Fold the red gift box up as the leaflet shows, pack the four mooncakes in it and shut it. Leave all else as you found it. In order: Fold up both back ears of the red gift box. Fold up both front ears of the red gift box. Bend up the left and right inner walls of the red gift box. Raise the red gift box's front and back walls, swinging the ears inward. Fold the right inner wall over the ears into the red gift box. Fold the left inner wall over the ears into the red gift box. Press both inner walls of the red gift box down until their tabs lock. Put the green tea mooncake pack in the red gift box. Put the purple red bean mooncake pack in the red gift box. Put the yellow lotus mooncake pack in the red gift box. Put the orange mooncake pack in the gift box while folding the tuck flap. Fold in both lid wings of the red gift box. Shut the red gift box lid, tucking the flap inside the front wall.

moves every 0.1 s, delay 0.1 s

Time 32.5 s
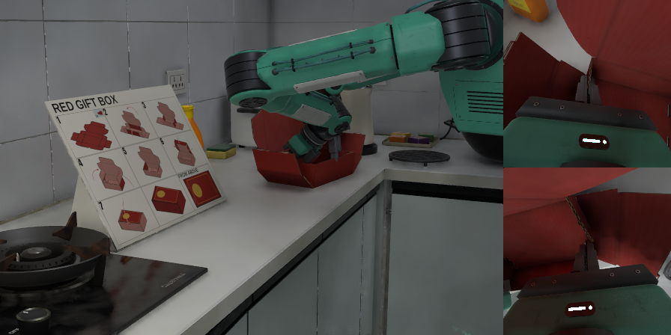C511 R557595730510599492561500579003e635520766 L512593696435568533546501589002e497528605

L501501500
L500502500502499502500
hold
hold
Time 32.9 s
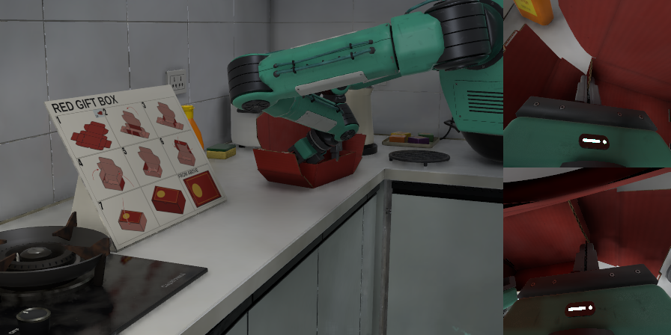C511 R557595730507600495561500579002e636519767 L513593696430563534544500590002e498529607

R502507500501500501514
hold
R501504499
hold
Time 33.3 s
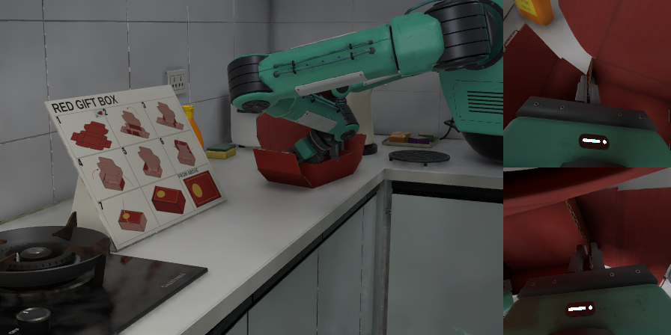C511 R557597730507600496561499579016e637520767 L513593696430563534544500590002e498529607

R500496500500500502500
R499482502503500505500
R499468505506500508500
R497465509505501512500
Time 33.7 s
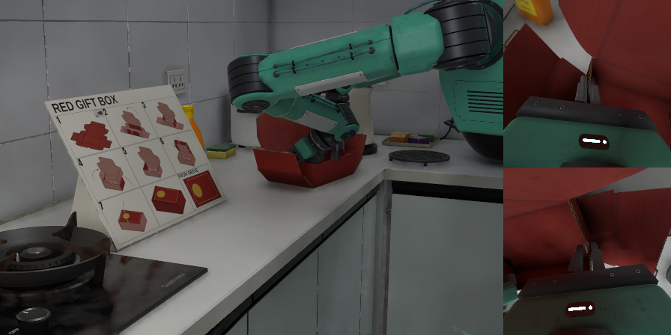C511 R557592730501600499561500579016e638519768 L513593696430563534544500590002e498529608

R494467515504501516500e524484509
R494471520504501518500
R495474523503501517500
R503481528498501514500
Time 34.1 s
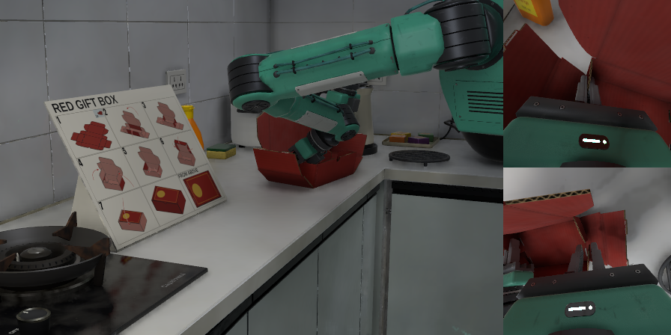C511 R555578738477597506561510579016e649512771 L513593696430563534543500590002e498529608

R512488532494500510500 L500502499
R519494535491500506500
R522500535489499505500
R520509531487499506500e538509499
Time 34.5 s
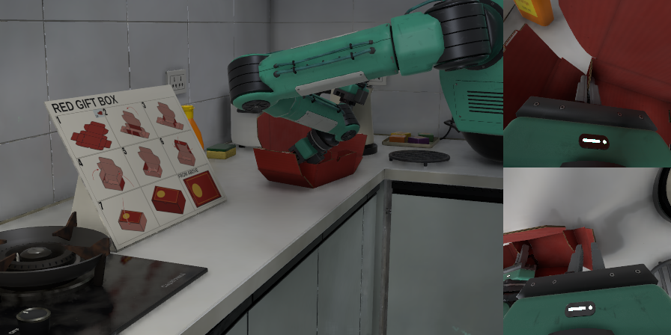C511 R560574752464593496559526577016e668513774 L513593696430563534543500590002e498529608

R516518525486499508500e531513497
R510526517486499509500e523518496
R504532510487500508500e512521496
R500536502489500507500e503523496
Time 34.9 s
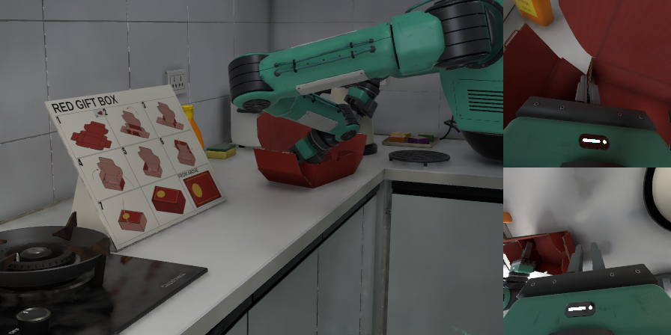C511 R567583762453585476553548570016e682518773 L513593696430563534543500590002e498529608

R497534496492500506500e499522496
R497520495496500504500
hold
R500499498
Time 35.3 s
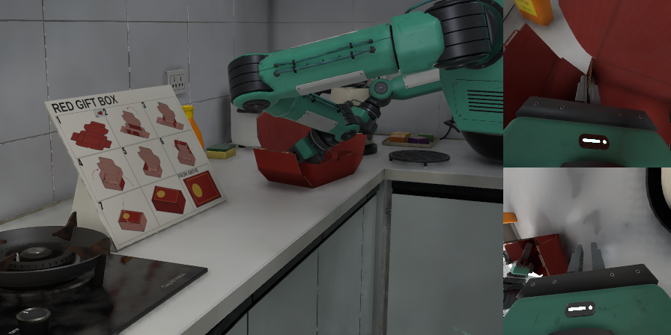C511 R566595762447579468549559564016e684526771 L513593696430563534543500590002e498529608

hold
R499499498500500500528
R492500492501499500500 L500503499501500501500
R484500485501499501500 L499504499500500500500
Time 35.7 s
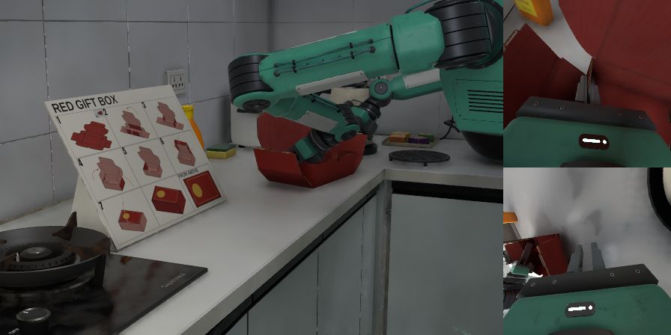C511 R565595761447579468549559564028e684526771 L513593696430563534544500590002e498529608

R483496482501500502500 L499505499
R486490481 L499504499501499500500
R486482478501501501500
R484478474502501502500e485490503
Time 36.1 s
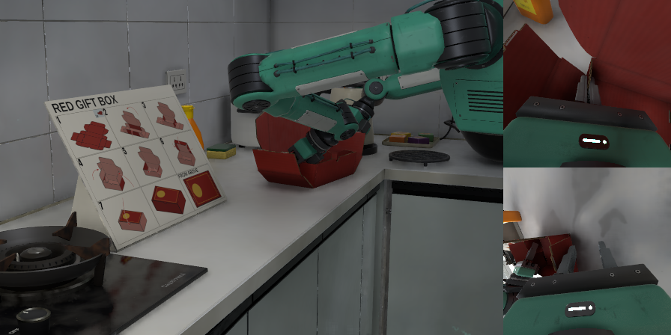C511 R558592754446578469548559565044e678527772 L513594696431564533543501590002e498529608

R481478471502501502500e483490503 L500503499501500501500
R481481472501501501500
R483489475501501501500
R485497477501501502500
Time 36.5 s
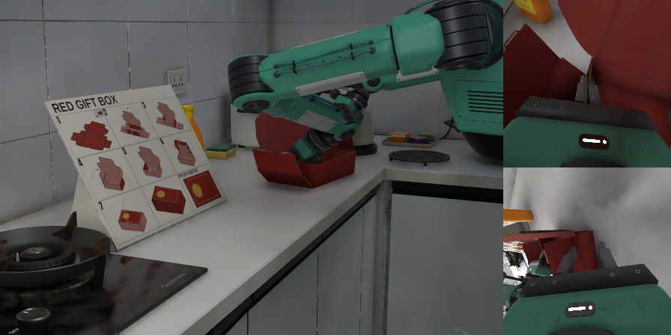C511 R550584742443578472547559566044e672524773 L513594696431565533543501590002e498529607

R487503480503502501500
R489507483505503500500
R493508488510503499500
R497508494515504498500
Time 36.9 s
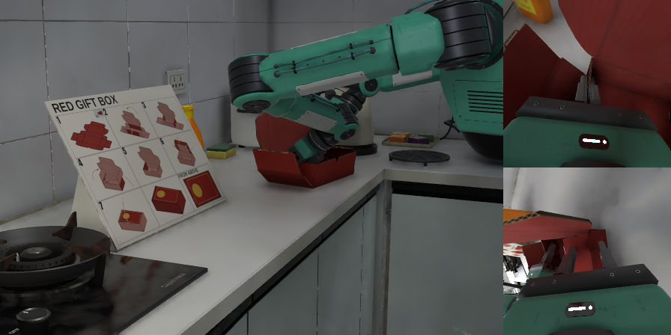C511 R545586735442579479549555568044e664525772 L513594696431564532543501590002e498529608

R499507497518504497500
R500507497518504497500
R500508498518504497500
R500509498518503497497e477503495
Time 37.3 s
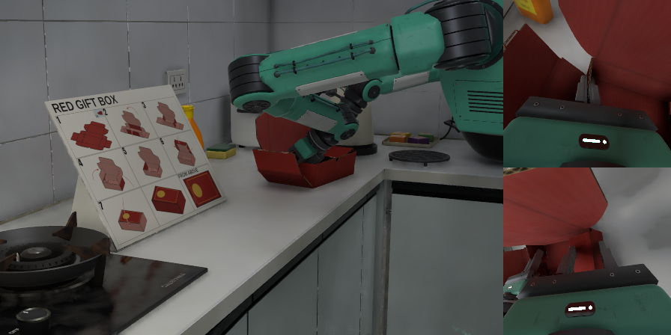C511 R544588734444583504555533576045e657525771 L513594696431564532543501590002e498529608

R499508498518502498500e477502495
R500508498518501498500
R502510500516501499500
R503510503513501500500
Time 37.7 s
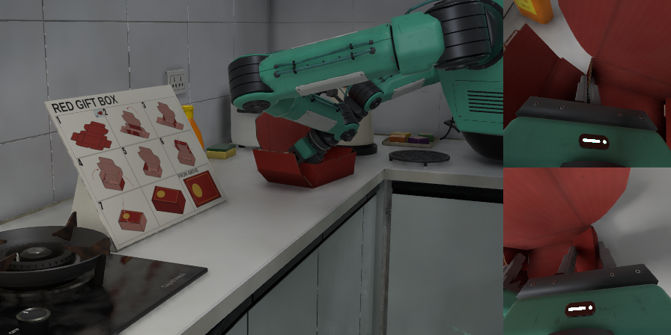C511 R544591734447580529558509581042e648526769 L513594696431564532543501590002e498529608

R506508506510501501500
R507505507507500503503
R505503505
R503502503501500500500
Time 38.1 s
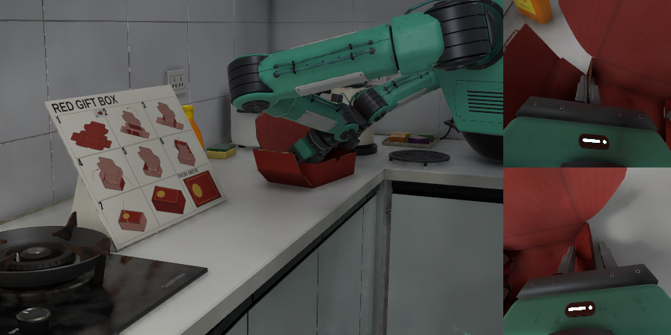C511 R546594736445573539559501581046e647529768 L513594696431564533544501590002e498529608

R502501502
hold
hold
hold
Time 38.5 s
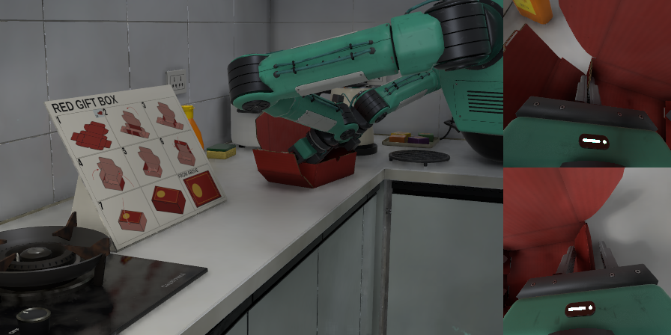C511 R546595736444573540559501581046e647530768 L513594696431564533544501590002e498529608

R502500501500500499497
hold
R502500502501501499460 L499503498501499501514
R502501502501501500460
